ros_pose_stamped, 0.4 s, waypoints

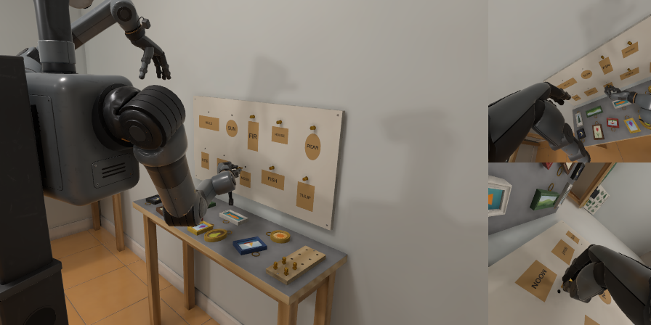R 766 -22 204, 98 -18 0, 18 98 0, 0, tips 16 40 122, 24 53 124, 6 58 124, -14 43 56. L 504 169 584, 0 0 -100, -100 0 0, 96, tips 17 13 122, 29 -106 123, 6 -107 125, -18 -107 121. Base. Camera -380 -667 596, 85 46 -26, 48 -88 2
right_pose: {position: {x: 0.7664, y: -0.0217, z: 0.2037}, orientation: {x: 0.066, y: 0.705, z: -0.065, w: 0.703}}
right_gripper: {position: 0.0000}
right_thumb: {thumb_x: 0.0157, thumb_y: 0.0396, thumb_z: 0.1222}
right_index: {index_x: 0.0240, index_y: 0.0526, index_z: 0.1240}
right_middle: {middle_x: 0.0056, middle_y: 0.0582, middle_z: 0.1241}
right_ring: {ring_x: -0.0136, ring_y: 0.0432, ring_z: 0.0561}
left_pose: {position: {x: 0.5042, y: 0.1689, z: 0.5841}, orientation: {x: 0.707, y: -0.707, z: 0.000, w: 0.000}}
left_gripper: {position: 0.0960}
left_thumb: {thumb_x: 0.0169, thumb_y: 0.0127, thumb_z: 0.1220}
left_index: {index_x: 0.0291, index_y: -0.1060, index_z: 0.1235}
left_middle: {middle_x: 0.0056, middle_y: -0.1069, middle_z: 0.1246}
left_ring: {ring_x: -0.0180, ring_y: -0.1070, ring_z: 0.1210}
base: {forward: 0.0000, left: 0.0000, turn_left: 0.000}

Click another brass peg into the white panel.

right_pose: {position: {x: 0.7657, y: -0.0222, z: 0.2042}, orientation: {x: 0.066, y: 0.705, z: -0.064, w: 0.703}}
right_thumb: {thumb_x: 0.0235, thumb_y: 0.0776, thumb_z: 0.1002}
right_index: {index_x: 0.0220, index_y: 0.0340, index_z: 0.1147}
right_middle: {middle_x: 0.0056, middle_y: 0.0353, middle_z: 0.1093}
right_ring: {ring_x: -0.0134, ring_y: 0.0433, ring_z: 0.0561}
left_pose: {position: {x: 0.5036, y: 0.1690, z: 0.5843}, orientation: {x: 0.707, y: -0.707, z: 0.000, w: 0.000}}
base: {forward: 0.0006, left: 0.0000, turn_left: -0.001}
